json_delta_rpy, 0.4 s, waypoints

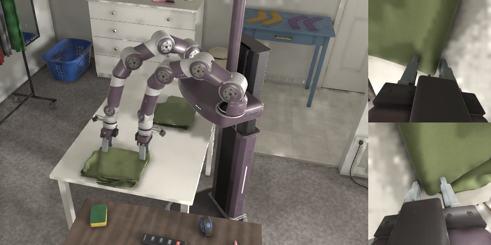R 518 -203 32, 20 6 -98, 66 73 18, 47. L 368 -68 32, 12 13 -98, -66 -73 -18, 47. Base. Camera 880 1255 1264, -39 -71 -59, -89 46 3

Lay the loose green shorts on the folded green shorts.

{"right": {"position": {"x": 0.8, "y": 2.7, "z": -6.0}, "rotation": {"roll": 0.0, "pitch": -0.1, "yaw": 0.0}}, "left": {"position": {"x": 1.3, "y": 0.3, "z": -5.3}, "rotation": {"roll": 0.0, "pitch": -0.5, "yaw": -0.5}}, "base": {"forward": 0.1, "left": 0.0, "turn_left": 0.0}}
